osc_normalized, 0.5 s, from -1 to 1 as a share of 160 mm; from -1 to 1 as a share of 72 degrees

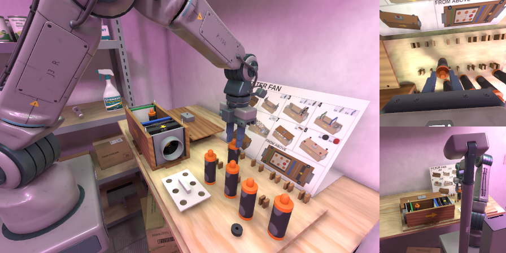R 581 -112 131, -1 0 -100, -4 -100 0, 32. Base. Camera 210 -458 416, 46 78 -42, 85 -53 -4

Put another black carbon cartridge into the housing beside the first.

[0.000, 0.001, 0.031, 0.000, 0.000, 0.000, 1.00, 0.000, 0.000, 0.000]
